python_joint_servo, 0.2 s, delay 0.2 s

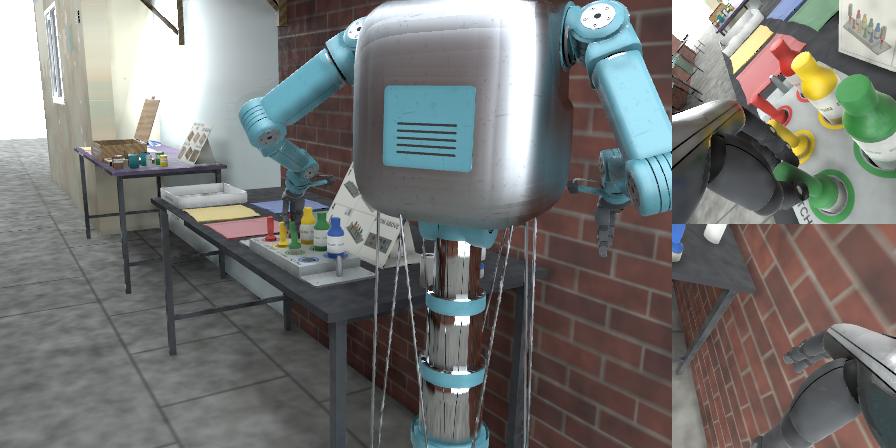R joints -35 28 -7 136 8 -58 16, 250 -240 180, 0 0 -100, 98 18 0, 96, tips 15 -12 123, 21 106 124, 4 106 125. L joints -36 48 16 92 14 -48 73, 235 618 119, 0 0 -100, -49 -87 0, 15, tips 16 -30 125, 21 -60 126, 4 -59 127. Torso joints 515. Base. Camera -1187 -489 532, 81 54 -22, 56 -83 0
right.servo_j([-0.615, 0.487, -0.115, 2.371, 0.137, -1.017, 0.286])
right.gripper.move(0.096)
right.move_thumb(0.015, -0.012, 0.123)
right.move_index(0.021, 0.106, 0.124)
right.move_middle(0.004, 0.106, 0.125)
left.servo_j([-0.628, 0.837, 0.272, 1.605, 0.250, -0.840, 1.276])
left.gripper.move(0.015)
left.move_thumb(0.016, -0.030, 0.125)
left.move_index(0.021, -0.060, 0.126)
left.move_middle(0.004, -0.059, 0.127)
torso.move(0.515)
base.move(0.000, 0.000, 0.000)

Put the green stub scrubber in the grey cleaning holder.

left.servo_j([-0.597, 0.821, 0.247, 1.567, 0.231, -0.818, 1.272])
left.gripper.move(0.000)
left.move_thumb(0.016, -0.039, 0.123)
left.move_index(0.021, -0.056, 0.124)
left.move_middle(0.004, -0.054, 0.124)
